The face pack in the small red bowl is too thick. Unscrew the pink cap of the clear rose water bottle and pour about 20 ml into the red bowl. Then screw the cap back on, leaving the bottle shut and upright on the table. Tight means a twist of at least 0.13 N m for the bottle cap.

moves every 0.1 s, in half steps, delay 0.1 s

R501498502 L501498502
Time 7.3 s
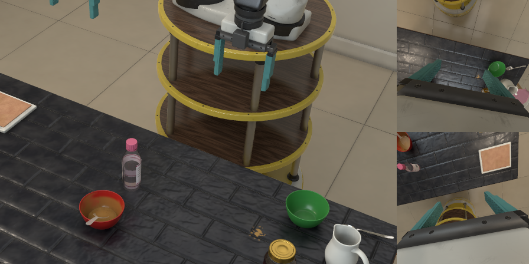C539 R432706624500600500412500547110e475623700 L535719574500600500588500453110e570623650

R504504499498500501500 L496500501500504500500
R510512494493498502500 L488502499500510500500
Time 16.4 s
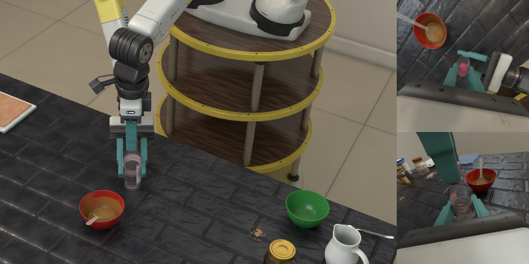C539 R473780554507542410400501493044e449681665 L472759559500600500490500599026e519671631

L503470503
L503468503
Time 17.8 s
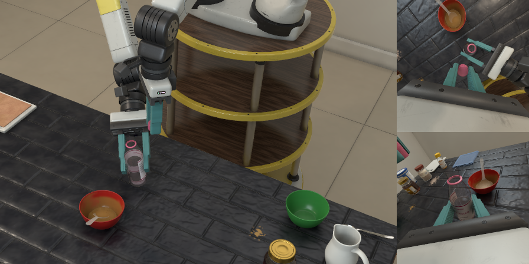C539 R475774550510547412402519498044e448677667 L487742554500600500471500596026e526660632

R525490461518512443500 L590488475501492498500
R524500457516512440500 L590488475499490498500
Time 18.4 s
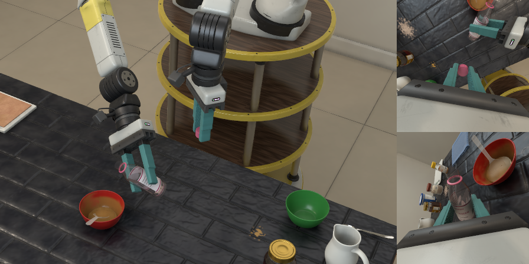C539 R482775536531549419433572519044e442697667 L514739546500600500463500593026e539653629

R504514476504506470500
R504508486503504482500 L501498502
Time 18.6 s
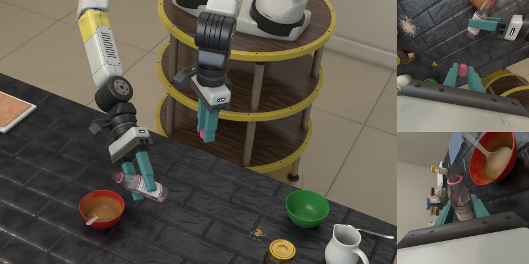C539 R482777533535546419445581522044e441707667 L515739545500600500462500593026e540652629

R502504494501502490500
R501500498
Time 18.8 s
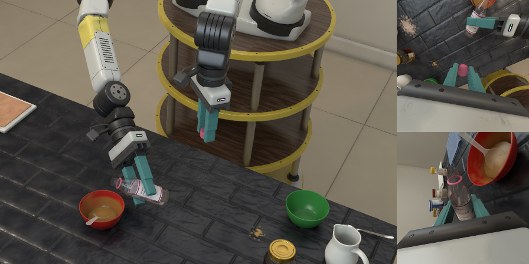C539 R483778531537545419450584524044e442711666 L515739545500600500462500593026e540652629

hold
hold
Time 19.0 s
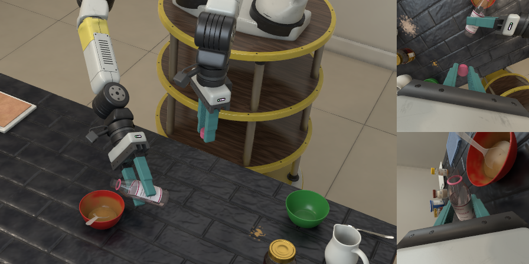C539 R482778531537545419451584524044e442713666 L515739545500600500462500593026e540652629

hold
hold
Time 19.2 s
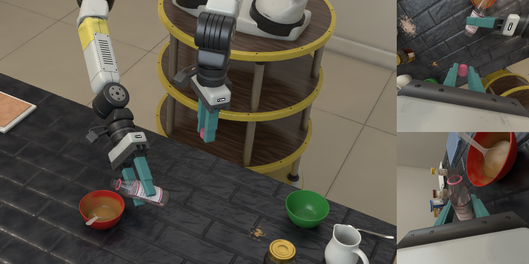C539 R483778531537545419451584524044e442713666 L515739545500600500462500593026e540652628

hold
hold
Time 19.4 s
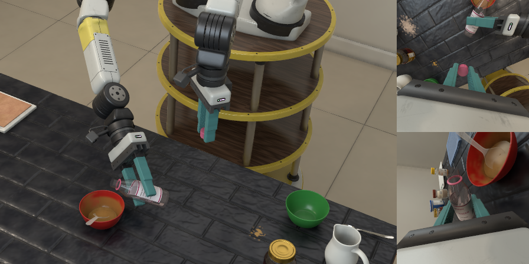C539 R483778531537545419451584524044e442713666 L515739545500600500462500593026e540652628

L499498502
hold
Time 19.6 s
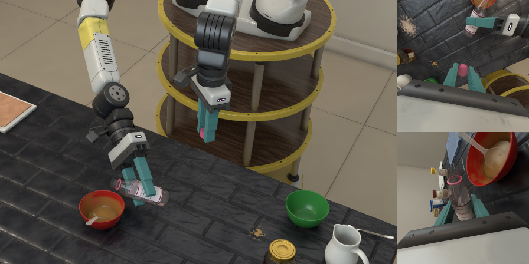C539 R483778531537545419451584524044e442713666 L515739545500600500462500593026e540652628

hold
hold
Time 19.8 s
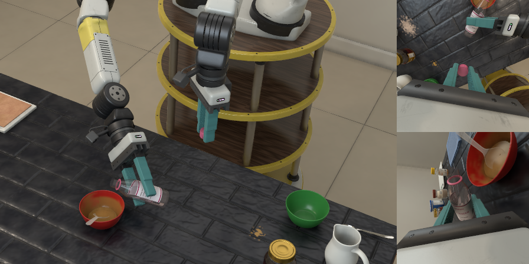C539 R483778531537545419451584524044e442713666 L515739545500600500462500593026e540652628

R503496503500500494500
R505496504501500488500
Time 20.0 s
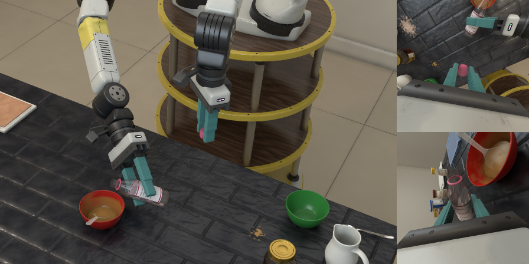C539 R483778531537544419452584524044e442713666 L515739545500600500462500593026e540652628

R506496502503500482500
R508496502502500476500
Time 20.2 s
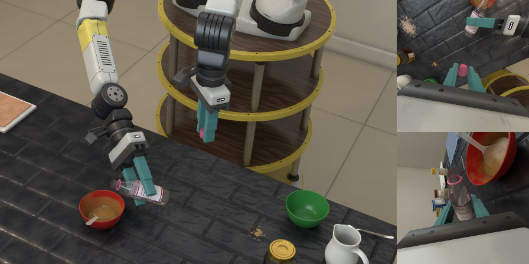C539 R483778531540543419456587524044e442715667 L515739545500600500462500593026e540652628

R507494504504500470500
R507490504505500468500
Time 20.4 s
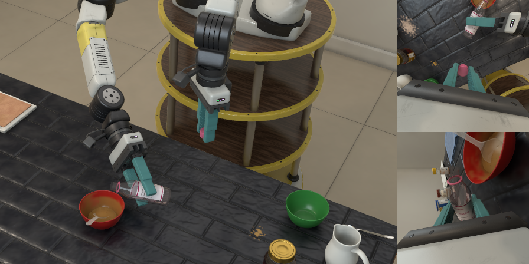C539 R484778531544540420465590526044e441718668 L515739545500600500462500593026e540652628

R505486504504500470500
R503488503503500472500
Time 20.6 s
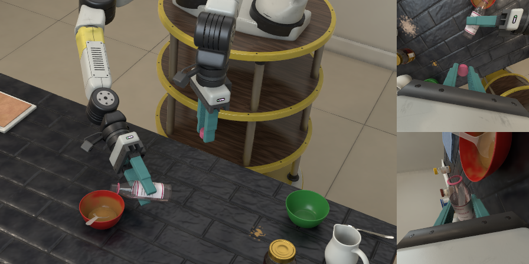C539 R484777531549536420476593528044e441722668 L515739545500600500462500593026e540652628

R502488501502500478500
R502488501502500486500
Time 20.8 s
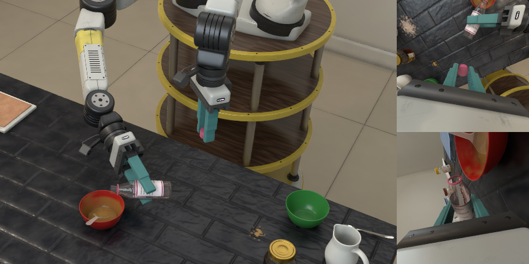C539 R485776531552532421486595529044e442725669 L515739545500600500462500593026e540652628

hold
R501496502499500498500
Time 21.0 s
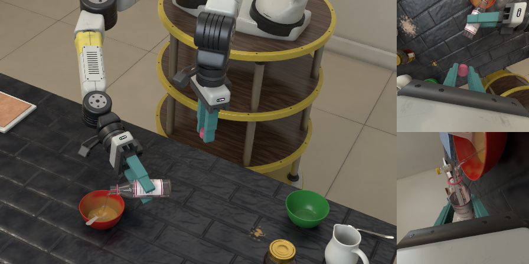C539 R485775531553531421490595530044e442727669 L515739545500600500462500593026e540652628

R501496502
hold
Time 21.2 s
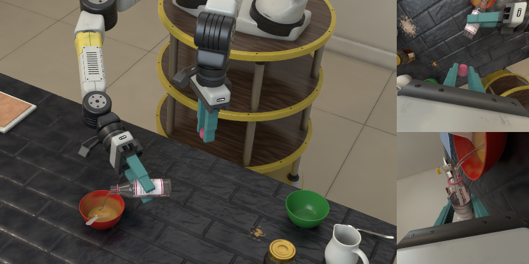C539 R485775531554530421491595530044e442727669 L515739545500600500462500593026e540652628

hold
R501496502501500498500
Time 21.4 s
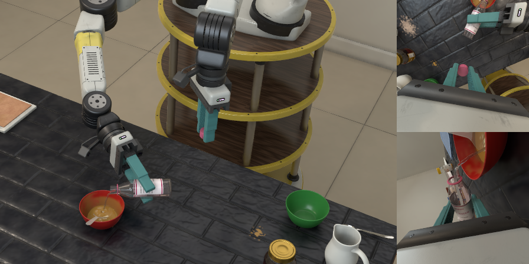C539 R485775531554530421491595529044e442728669 L515739545500600500462500593026e540652628

hold
hold
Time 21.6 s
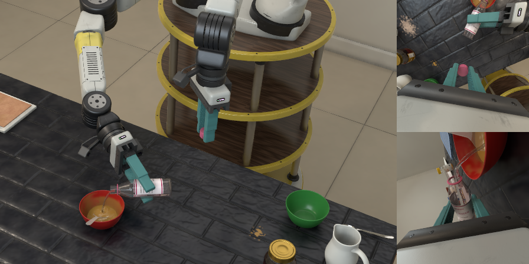C539 R485774531554529421492595530044e442728669 L515739545500600500462500593026e540652628

hold
hold
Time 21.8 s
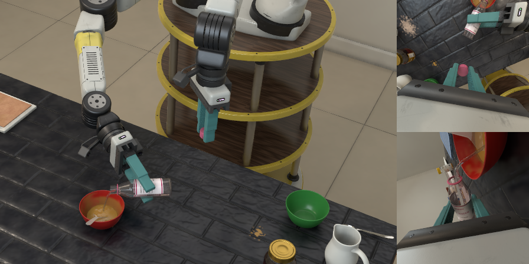C539 R485774531554529421492595530044e442728669 L515739545500600500462500593026e540652628

R499496502501500498500
hold
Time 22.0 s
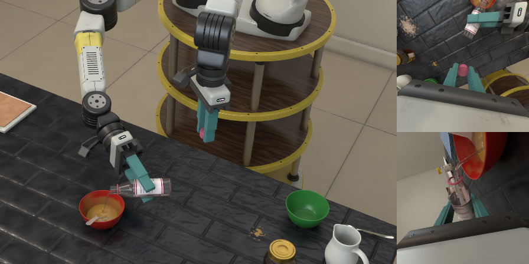C539 R485774531554529421492595530044e442728669 L515739545500600500462500593026e540652628

hold
hold
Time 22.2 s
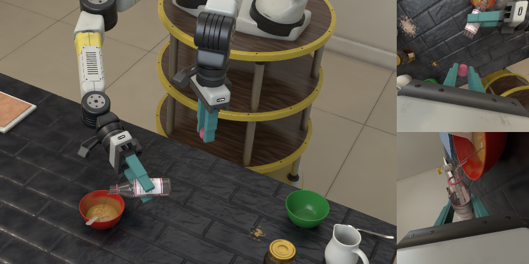C539 R485774531554529421492595530044e442728669 L515739545500600500462500593026e540652628

R501502502498500506500
R501506502499500512500
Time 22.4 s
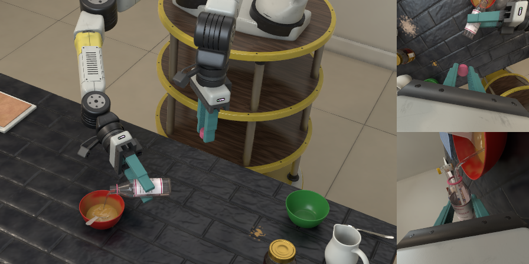C539 R485774531554529421492595530044e442728669 L515739545500600500462500593026e540652628

R501508502497500520500
R499510502496500530500
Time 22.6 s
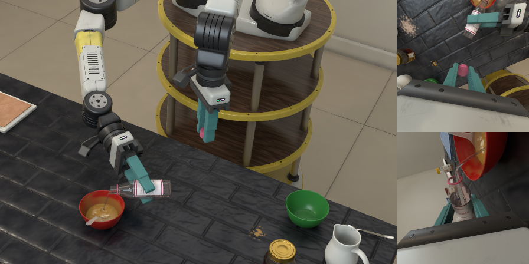C539 R485775531552532421486595529044e442727669 L515739545500600500462500593026e540652628

R498512501494500536500
R494506500493500540500
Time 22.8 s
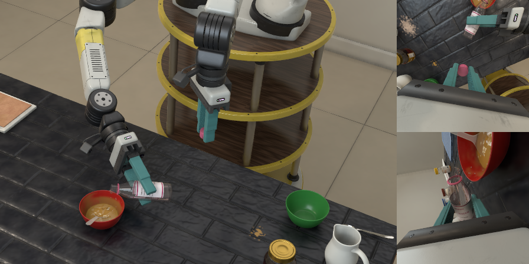C539 R484777531548536420475593527044e441724669 L515739545500600500462500593026e540652628

R493502504495500540500
R492494508496500538500
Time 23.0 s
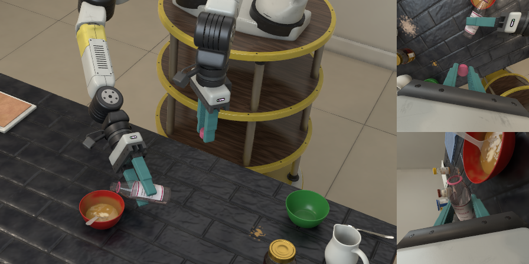C539 R484778531542541419461589525044e441720668 L515739545500600500462500593026e540652628

R494488515495498534500
R498484524496494530500
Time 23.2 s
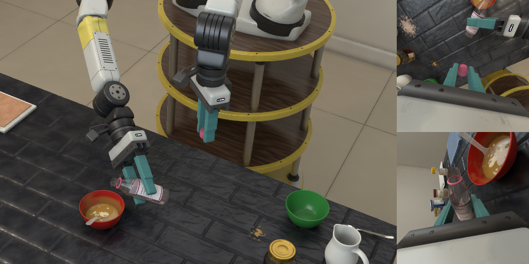C539 R483777532536545418449583523044e441712667 L515739545500600500462500593026e540652628

R495480534494492538500
R491476541491490547500 L499500504
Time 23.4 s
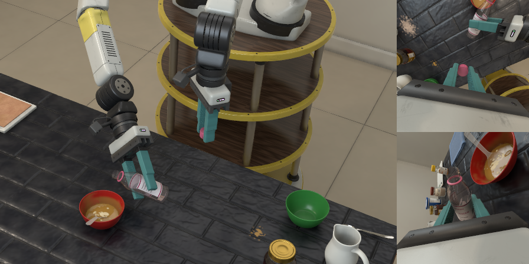C539 R482776535533548418438576520044e441706667 L515739545500600500462500593026e540652628

R487478548489488555500 L492500506
R483484549486486558500 L481500509500502500500
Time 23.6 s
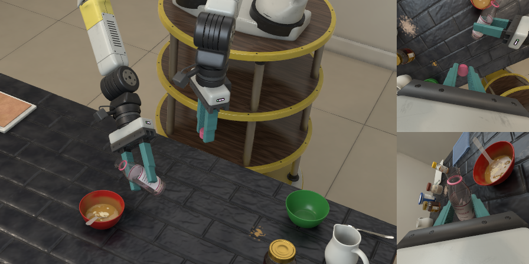C539 R481773540526550417424563514044e441695668 L515739545500600500462500593026e540652628

R479492546484486558500 L460500516500504500500
R478502542484488558500 L440504521498506499500
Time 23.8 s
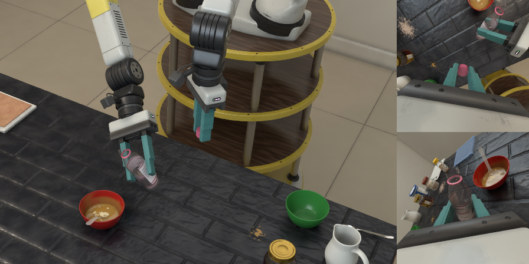C539 R479772545520550416411545506044e443685668 L512739546500600501463499593026e539653629

R479512538483490554500 L422506527498508499500
R480520534485490548500 L414508528500508500500
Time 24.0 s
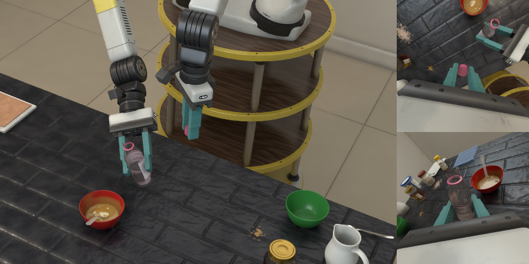C539 R476773549513548413403525500044e446678668 L504740549500600500466500594026e536654630

R485528525488492536500 L409510529500508500500
R489528516491494525500 L411514532499508502500
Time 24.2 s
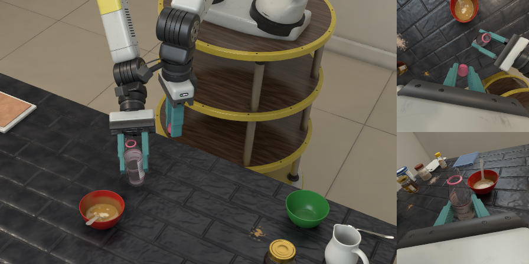C539 R474776553508545411400508495044e449676666 L494741551500600500468500595026e531656631

R495522509494498513500e496528493 L413522530499508502500
R501514504e493524496 L420532528500508500500
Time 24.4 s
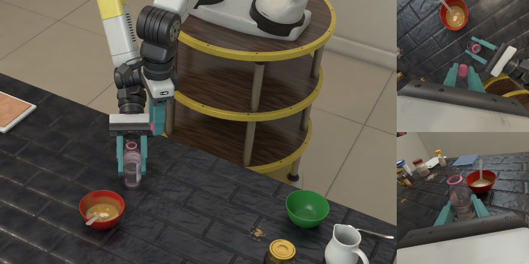C539 R473779554507543410400501493044e450678665 L484743555500600500471500596026e526659632

Re497514497 L440546523500508500500
L463550515499508502500
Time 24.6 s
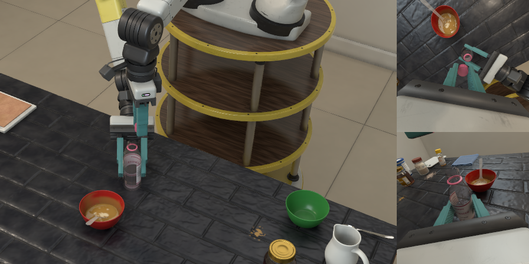C539 R473780554506542410400500493044e449680664 L475747557501600500475500597026e522665632

L483540508
L495526505
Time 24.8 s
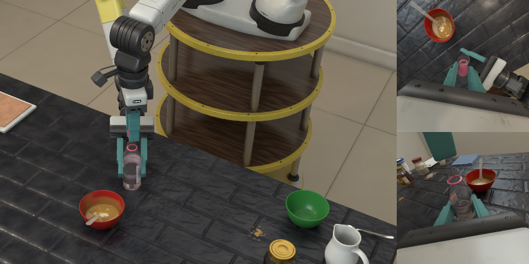C539 R473780554506542410400500493044e449680664 L472753558500600500477500597026e519668632

L501512502
hold
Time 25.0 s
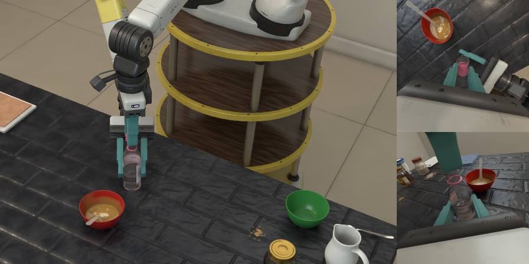C539 R473780554506542410400500493044e449680665 L472756559500600500477500597026e519670632

hold
L503498503500502500500
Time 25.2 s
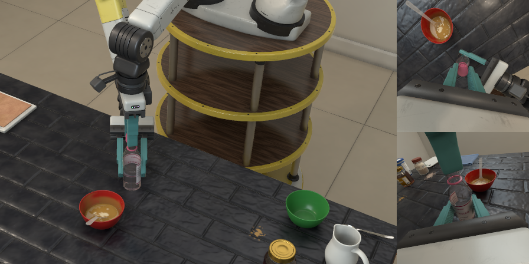C539 R473780554506542410400500493044e449680665 L472756558500600500477500597026e519670632

R502500501
L501498502500500500500
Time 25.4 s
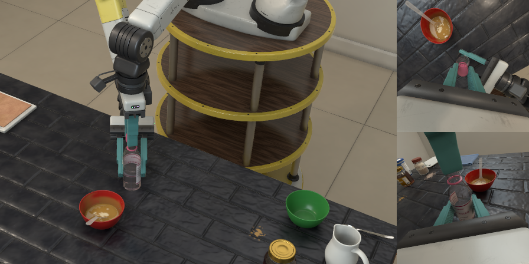C539 R473780554506542410400500493044e449680665 L472756559500600500478500598026e519670632

R501498502
hold
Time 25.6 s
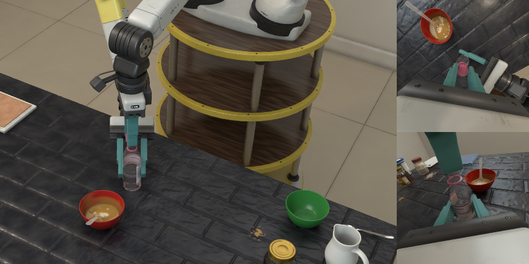C539 R473780554506542410400500493044e449681664 L472756559500600500478500597026e519670632

hold
hold
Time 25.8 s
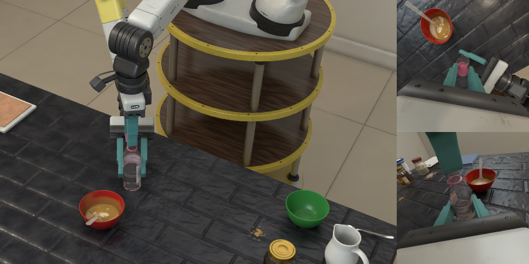C539 R473780554506542410400500493044e449680665 L472756559500600500478500597026e519670632

L504498501
hold
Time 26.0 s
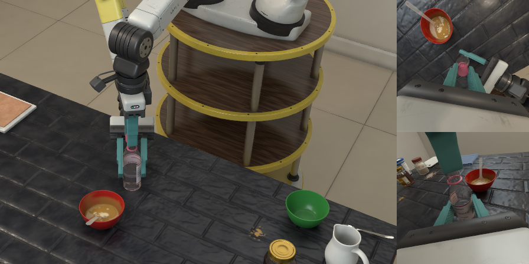C539 R473780554506542410400500493044e449680665 L472756558500600500478500597026e519670632

hold
hold
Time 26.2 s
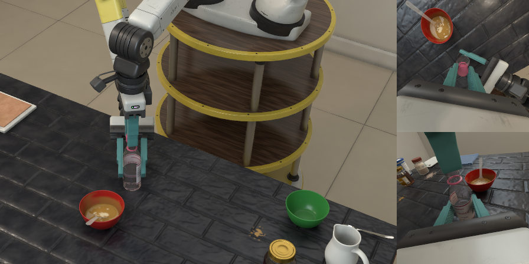C539 R473780554506542410400500493044e449680665 L472756558500600500478500597026e519670632

L503500503
L505504504
